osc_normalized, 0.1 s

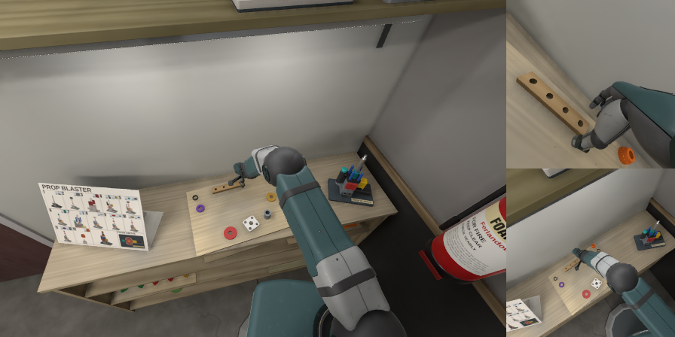R 626 370 47, 0 1 -100, 86 52 0, 43, tips 15 7 124, 15 87 125, 6 44 74. Base. Head 11 51. Camera 14 187 927, 61 12 -78, 19 -98 0

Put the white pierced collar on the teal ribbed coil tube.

[0.000, 0.000, 0.000, 0.000, 0.000, 0.000, 0.11, 0.000, 0.000, 0.000, 0.000, 0.000, 0.000, 0.000, 0.000, 0.000, 0.000, 0.000, 0.000, 0.000, 0.000]
